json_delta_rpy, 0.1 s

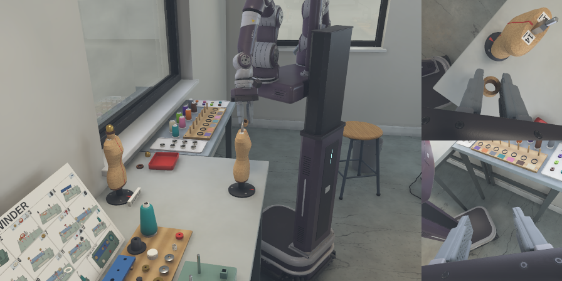R 232 -374 343, 21 73 -65, 96 -28 -2, 60. L -66 463 251, -27 23 -94, 46 89 9, 26. Base. Camera -901 1478 756, 65 -64 -41, -71 -70 -3

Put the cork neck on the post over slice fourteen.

{"left": {"position": {"x": -3.8, "y": 0.1, "z": 14.1}, "rotation": {"roll": 1.1, "pitch": 4.3, "yaw": 0.2}, "grip": 0.00}}
